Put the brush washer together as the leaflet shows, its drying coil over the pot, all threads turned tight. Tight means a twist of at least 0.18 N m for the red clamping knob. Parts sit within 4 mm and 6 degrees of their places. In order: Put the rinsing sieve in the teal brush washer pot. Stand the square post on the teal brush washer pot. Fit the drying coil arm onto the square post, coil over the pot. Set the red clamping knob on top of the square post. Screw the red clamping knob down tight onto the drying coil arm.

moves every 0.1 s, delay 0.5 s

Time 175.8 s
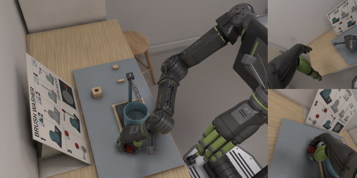C548 R494743393497600501403497522024t515527625i524565626m507566626r490540566l479539560e541701461 L553650345500600501593500537096t515512623i521394624m504394625r487393622l472396602e624631302

Rr500500497l500500498
R500496502
R500484502r500501497l500501498
R501468501
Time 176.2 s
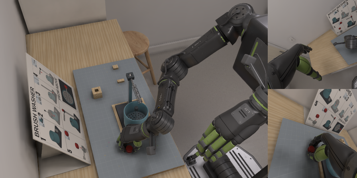C548 R494743393497600501403497522020t515531624i524565626m506566625r490540562l479540556e541701461 L553650345500600501593500537096t515512623i521394624m504394625r487393622l472396602e624631302

R501455500e488482496
R500448501r499501499l500501498
R500445502
R499446504e485472497
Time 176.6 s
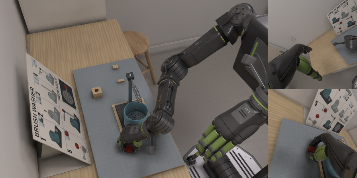C548 R494742393497600501403497522020t515530624i524564626m506565625r490540559l479540554e540700461 L553650345500600501593500537096t515512623i521394624m504394625r487393622l472396602e624631302

R497454508500496500500r500501499l500501500e481467508
R495462513500489500500e481468520
R494472516500480500500e486478531
R493479516500472500500
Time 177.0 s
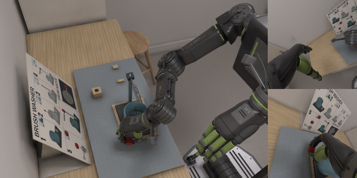C548 R494722393497600501403496522020t515530624i524564626m506565625r490541557l478541552e535692460 L553650345500600501593500537096t515512623i521394624m504394625r487393622l472396602e624631302

R492484518500467500500
R492486519500466500500
R492487520499466499500
R492488521499466499500
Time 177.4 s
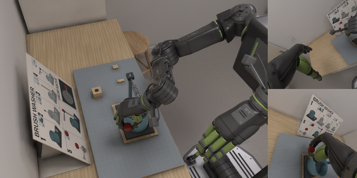C548 R492704396496600500401496511020t515530624i524564626m506565625r490542556l478542551e528680468 L553650345500600501593500537096t515512623i521394624m504394625r487393622l472396602e624631302

R492489522499466500500
R493490523500466500500
R496490522500466500500
R498489522499466500500
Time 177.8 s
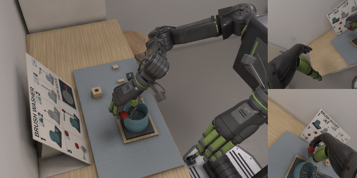C548 R489697404497600500407497462020t515530624i524564626m506565625r490542556l478542551e527677486 L553650345500600501593500537096t515512623i521394624m504394625r487393622l472396602e624631302

R499489522499466500500
R501489521500465500500
R504490521500465500500
R506490521500466500500
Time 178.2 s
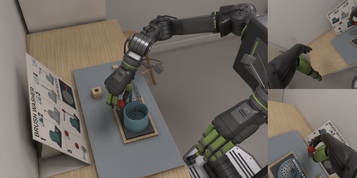C548 R486693413498600498438497421020t515530624i524564626m506565625r490542556l478542551e529675498 L553650345500600501593500537096t515512623i521394624m504394625r487393622l472396602e624631302

R508490521500466500500
R510489521500465500500
R511489521501465500500
R511489521501466500500e493481489
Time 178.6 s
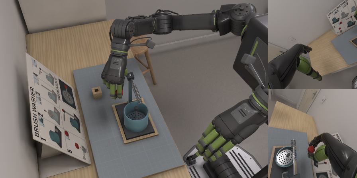C548 R485688422500600497486497401020t515530624i524564626m506565625r490542556l478542551e529672501 L553650345500600501593500537096t515512623i521394624m504394625r487393622l472396602e624631302

R512490520501467500500e494474495
R511490520501468500500t501518494m500491496r500501500e495473495
R508492515501473500500e497476494
R506496510500479500500e498479496
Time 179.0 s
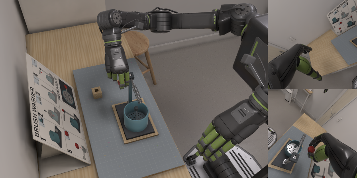C548 R489684431501600496537496407020t515530624i524564626m506565625r490542556l478542551e527668497 L553650345500600501593500537096t515512623i521394624m504394625r487393622l472396602e624631302

R505500507500487500500t501515496i499491497m500492497e499487499
R504504506501494500500t501512497i499492498m500494498r500500499e500496501
R503509504t501513497e501502502
R502510502i499493498e501501503
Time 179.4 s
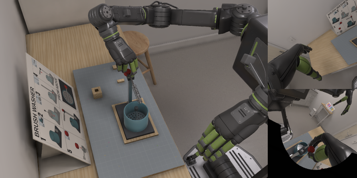C548 R493680440503600498576496435020t515530624i524564626m506565625r490543556l478542551e525658496 L553650345500600501593500537096t515512623i521394624m504394625r487393622l472396602e624631302

R501507501t502514496e500502500
Re500501499
hold
hold
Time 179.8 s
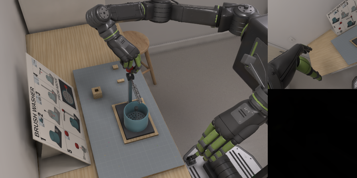C548 R495681442503600498586497449020t514529624i524564625m506565625r490543556l478542551e525655497 L553650345500600501593500537096t515512623i521394624m504394625r487393622l472396602e624631302

hold
hold
R502499500
hold
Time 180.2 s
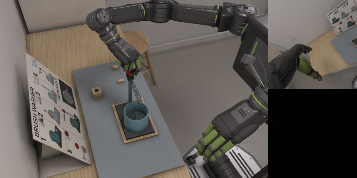C548 R495684443503600499586497449020t514529624i524564625m506565625r490543556l478542551e525655498 L553651345500600501593500537096t515512623i521394624m504394625r487393622l472396602e624631302

R502500500t503514497i498493498
hold
R501499500
hold
hold
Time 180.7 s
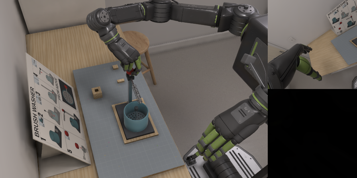C548 R495684443503600499586497449020t514529624i524564625m506565625r490543556l478542551e525655498 L553650345500600501593500537096t515512623i521394624m504394625r487393622l472396602e624631302

R501501501
R501502502e500497501
R501503502e500494502
R501502501
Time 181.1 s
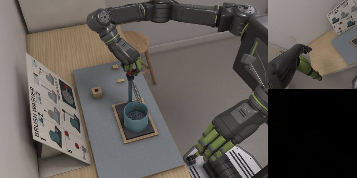C548 R495684442503600499586497449020t515529625i523564626m506565625r490543556l478542551e525655498 L553650345500600501593500537096t515512623i521394624m504394625r487393622l472396602e624631302

R501502500
R501502500500502500500
R501500500500506500500
R501500501500513500500
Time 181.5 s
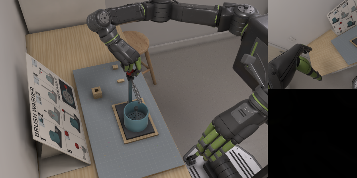C548 R495685443503600499586497449020t515529625i523564626m506565625r490543556l478542551e525654498 L553650345500600501593500537096t515512623i521394624m504394625r487393622l472396602e624631302

R501500501500522500500t503515495
R501500501500531500500t504516494i499492497m500493497
R502500501499540500500t504518494i499491497m500492497
R502500502499545500500t504519494i498489497m500491497
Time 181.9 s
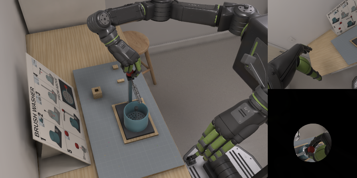C548 R495686443503600499584497445020t514529625i523564626m506565625r490543556l478542551e526654500 L553650345500600501593500537096t515512623i521394624m504394625r487393622l472396602e624631302

R501499502500546500500
R501499500500546500500
R501500500499547500500
R502500500499546500500
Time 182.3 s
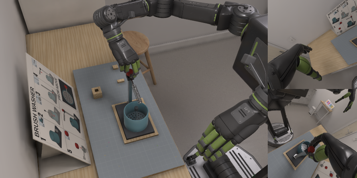C548 R495686443502600498551497414020t515530624i524564625m506565625r490543556l478542551e530656512 L553650345500600501593500537096t515512623i521394624m504394625r487393622l472396602e624631302

R502500500500545500500
R502500499500544500500
R502500499500545500500e498493499
R501499499500545500500
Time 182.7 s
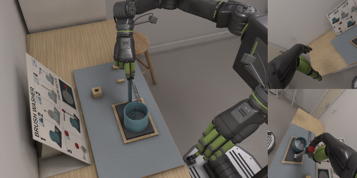C548 R495686443500600497484497401020t515530624i523564626m507565625r490543556l478542551e540656527 L553650346500600501593500537096t515512623i521394624m504394625r487393622l472396602e624631302

R501500499501545500500
R501500499501546500500
R501499500501547500500e477491464
R501499500501544500500
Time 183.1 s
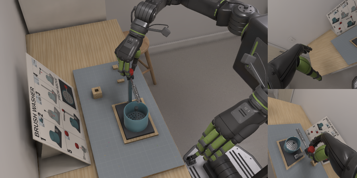C548 R495686443498600498425497434020t515530624i523564626m506565625r490543556l478542551e542653530 L553650346500600501593500537096t515512623i521394624m504394625r487393622l472396602e624631302

R501499500501539500500e481493463
R501499500501530500500e487490471
R502499500501520499500
R502499501501511499500e496493489
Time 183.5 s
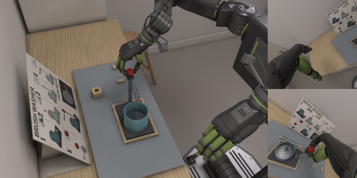C548 R495686443496600499400496495020t515530624i523564626m506565625r490543556l478542551e534651520 L553650345500600500593500537096t515512623i521394624m504394625r487393622l472396602e624631302

hold
R501499501500502500500
hold
hold
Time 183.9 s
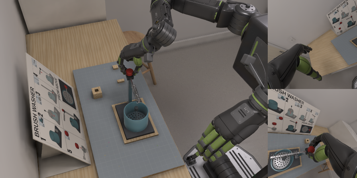C548 R495686443496600501408496540020t515530624i523564626m506565625r490543556l478542551e529648508 L553651345500600501593500537096t515512623i521394624m504394625r487393622l472396602e624631302

R501499500500496500500t502512497i499494498m500495498e502494504
R501499500500490500500t500502500i500499500m500499500e505489510
R501499501500482500500t500498500i500502500m500502500
R501499501500473499500t500497500i500504500m500504500
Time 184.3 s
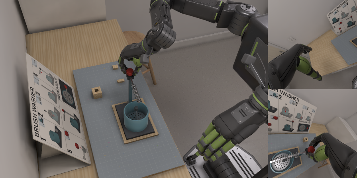C548 R495686443496600501410496544020t515530624i523564626m506565625r490543556l478542551e528647507 L553650345500600501593500537096t515512623i521394624m504394625r487393622l472396602e624631302

R501500501500464499500t500494500i500507500m500507500r500499501l500499501
R501499502499457500500t499494500i500506500r500499502l500500503
R501499502499454500500t500496500m500502500r500498506l500499504
R501498501499453500500t500499500r500499504l501498506
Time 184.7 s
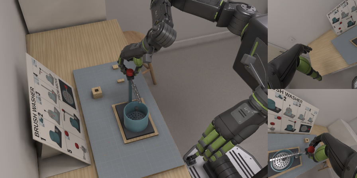C548 R495686442496600501405496530023t515528625i523565626m506566625r490543556l478542551e530644511 L553650345500600501593500537096t515512623i521394624m504394625r487393622l472396602e624631302

R500498500499454500500
R500498500499456501500r500498503l500500502
R500499500499457501500r500498503l500500502
R500498500499458500500i500499500r500499503
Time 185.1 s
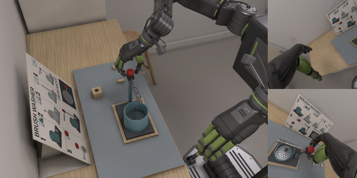C548 R495686443497600499405497470035t515522624i523572626m506572625r490541559l478542554e538647525 L553650346500600501593500537096t515512623i521394624m504394625r487393622l472396602e624631302

R500498500499457500500
R501499500500455500500r500501501l501499501
R501499500500453500500r500501501e480503475
R501498500499453500500r500501501
